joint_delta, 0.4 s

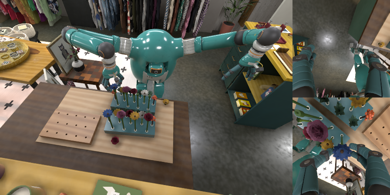R joints 145 94 -101 118 -60 95 -68, 385 -287 237, 0 1 -100, 48 -88 -1, 40, tips 0 -29 145, 12 27 146, -12 30 146. L joints 136 94 -84 91 -66 115 -60, 426 395 324, 0 0 -100, 0 -100 0, 126, tips 0 75 145, 12 -74 147, -12 -74 147. Torso joints 433. Base. Camera 924 -177 823, -61 9 -79, 9 100 5

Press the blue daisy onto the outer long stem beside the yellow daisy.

R545516489495516516493482t500509498i500491498m500491498 B500500500
